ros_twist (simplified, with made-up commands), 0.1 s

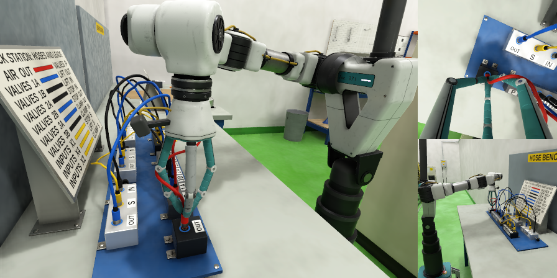R 607 187 89, 1 -1 -100, -14 -99 0, 2, tips 0 -7 198, 8 6 199, -4 3 198. Base. Camera 682 523 354, -29 -89 -35, -96 29 6

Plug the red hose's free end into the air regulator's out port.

twist: {linear: {x: -0.009, y: 0.005, z: -0.005}, angular: {x: 0.00, y: 0.00, z: 0.00}}
gripper: {position: 0.045}
thumb: {thumb_x: 0.000, thumb_y: 0.012, thumb_z: -0.007}
index: {index_x: -0.009, index_y: -0.004, index_z: -0.010}
middle: {middle_x: 0.011, middle_y: -0.009, middle_z: -0.010}
cmd_vel: {linear: {x: 0.000, y: 0.000}, angular: {z: 0.00}}
